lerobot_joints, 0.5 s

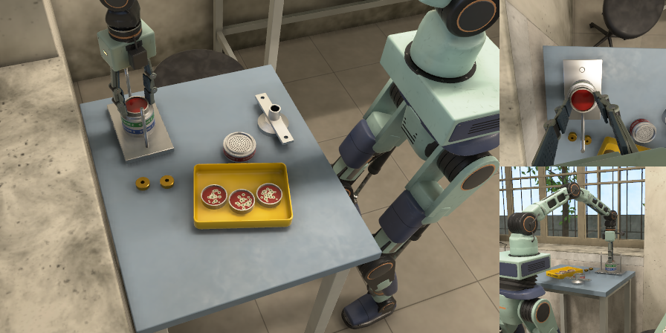R joints 10 58 -10 61 9 60 52, 654 -171 98, 0 0 -100, -95 -31 0, 54. Torso joints 404. Base. Camera 733 699 929, -24 -58 -78, -95 32 5
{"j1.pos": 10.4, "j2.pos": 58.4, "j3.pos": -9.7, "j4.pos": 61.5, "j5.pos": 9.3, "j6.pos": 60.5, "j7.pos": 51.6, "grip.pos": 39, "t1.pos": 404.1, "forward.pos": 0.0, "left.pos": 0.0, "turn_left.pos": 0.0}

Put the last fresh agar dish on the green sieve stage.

{"j1.pos": 10.3, "j2.pos": 58.5, "j3.pos": -9.8, "j4.pos": 61.5, "j5.pos": 9.5, "j6.pos": 60.3, "j7.pos": 52.0, "grip.pos": 50, "t1.pos": 404.0, "forward.pos": -0.1, "left.pos": 0.1, "turn_left.pos": 0.0}
